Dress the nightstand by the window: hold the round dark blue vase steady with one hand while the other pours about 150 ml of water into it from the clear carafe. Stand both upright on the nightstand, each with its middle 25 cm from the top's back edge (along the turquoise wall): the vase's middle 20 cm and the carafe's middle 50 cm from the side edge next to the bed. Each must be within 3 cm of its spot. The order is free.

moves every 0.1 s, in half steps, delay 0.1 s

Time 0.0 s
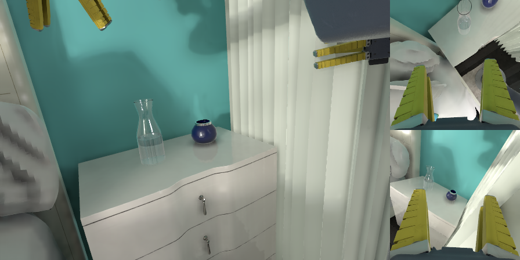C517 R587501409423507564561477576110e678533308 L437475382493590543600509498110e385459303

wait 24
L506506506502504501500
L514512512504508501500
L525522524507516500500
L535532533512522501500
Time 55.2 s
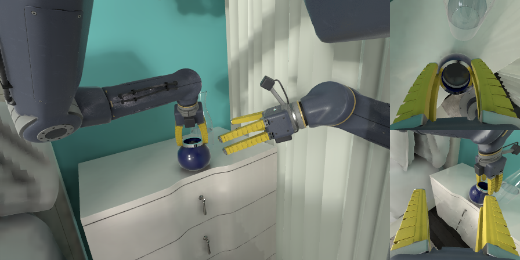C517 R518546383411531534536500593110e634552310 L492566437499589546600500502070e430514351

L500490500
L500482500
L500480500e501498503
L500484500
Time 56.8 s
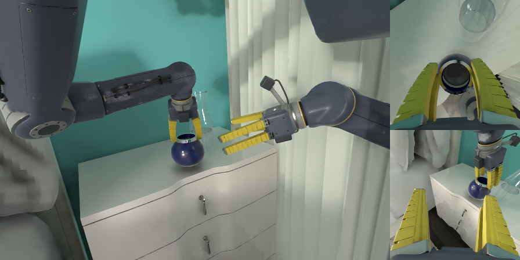C517 R518546383411531534536500593110e634552310 L485561437496589545600500509069e427512350

L422494498500488500500
L416494499500486500500
L413496497499486502500
L413498497499488502500e465482469
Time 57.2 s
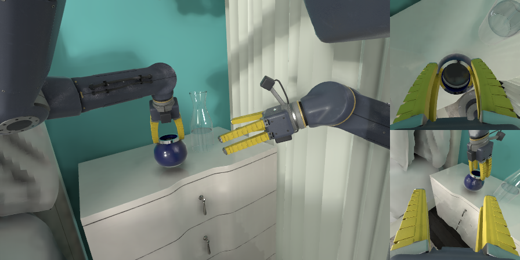C517 R518546383411531534536500593110e634552310 L468561437492589545598500518069e419507345

L415498498500488500500e468482469
L415500498500486500500
L419502499501486503500
L426504499499486502500
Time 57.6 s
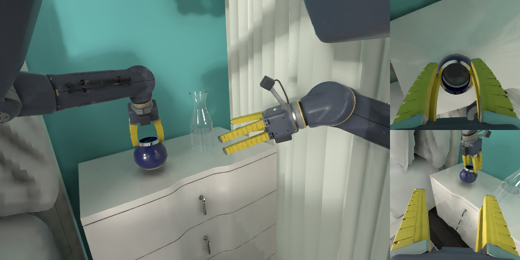C517 R518546383411531534536500593110e634552310 L450561437487589544596500528069e412503339

L440504501500488500500
L451506498500488500500
L469510499500492500500
L484512499500494500500
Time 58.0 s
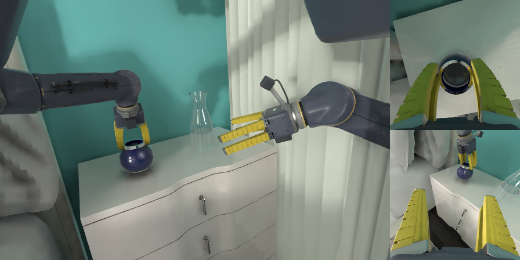C517 R518546383411531534536500593110e634552310 L437563437483589543593500536069e408500336

L496512499
L498510499
hold
hold
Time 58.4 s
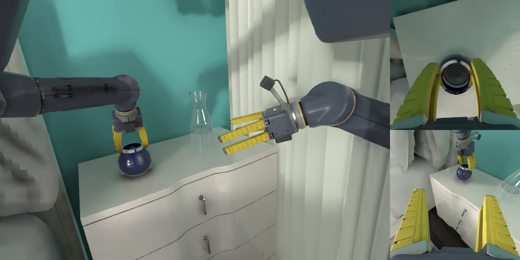C517 R518546383411531534536500593110e634552310 L436566437482589543593500538070e408501335

hold
L502500501
L500502500
hold
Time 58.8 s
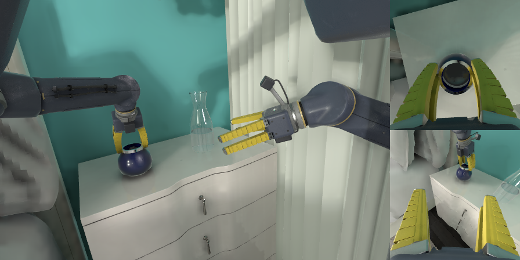C517 R518546383411531534536500593110e634552310 L436566437482589543593500538070e408501335

L500504500500500500534
hold
hold
hold
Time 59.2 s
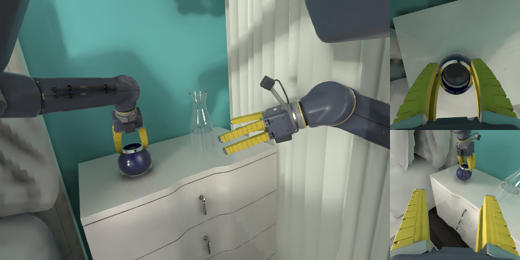C517 R518546383411531534536500593110e634552310 L436566437482589543593500538071e408501335

hold
hold
hold
hold
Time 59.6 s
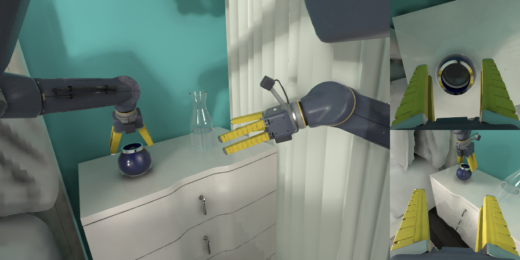C517 R518546383411531534536500593110e634552310 L436567437482589543593500538104e408501335

L501498498500500500506
L502492497
L503482492
L506466487
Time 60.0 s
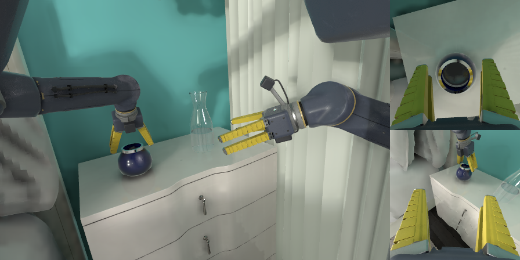C517 R518546383411531534536500593110e634552310 L436566436483589543593500538104e408501335

L511450481
L514440476
L519436474
L523438477
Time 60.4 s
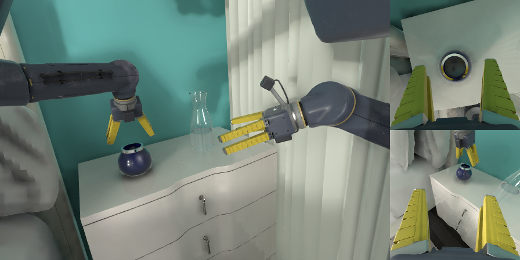C517 R518546383411531534536500593110e634552310 L439554432482588543593500538110e405496334

L523444479
L517458485
L511476491
L505490496
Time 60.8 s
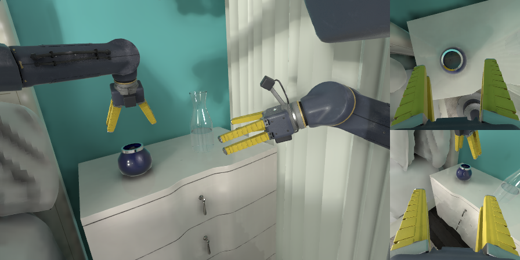C517 R518546383411531534536500593110e634552310 L443544428482589543593500538110e402491334

hold
hold
hold
hold
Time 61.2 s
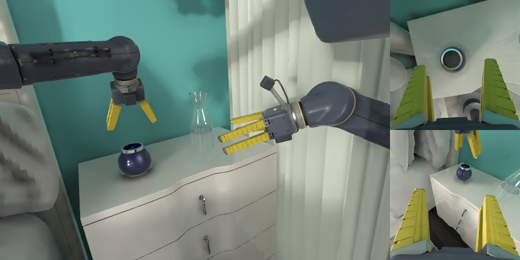C517 R518546383411531534536500593110e634552310 L443543428482589543593500538110e402490334

hold
hold
hold
hold
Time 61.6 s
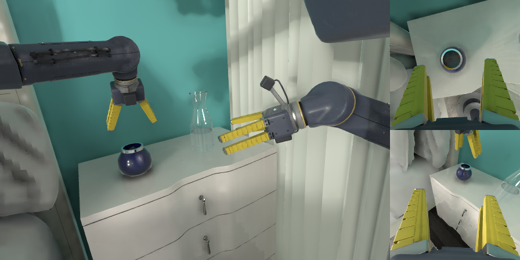C517 R518546383411531534536500593110e634552310 L443543428482589543593500538110e402490334

hold
hold
hold
hold
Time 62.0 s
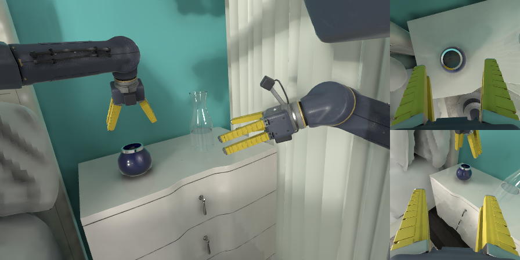C517 R518546383411531534536500593110e634552310 L443543428482589543593500538110e402490334

hold
hold
hold
hold
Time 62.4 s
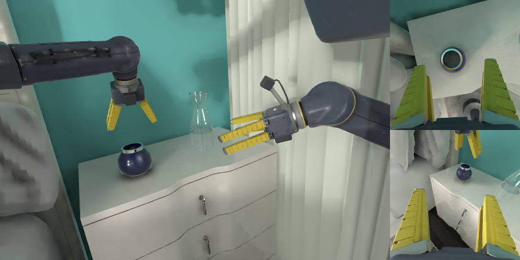C517 R518546383411531534536500593110e634552310 L443543428482589543593500538110e402490334

done
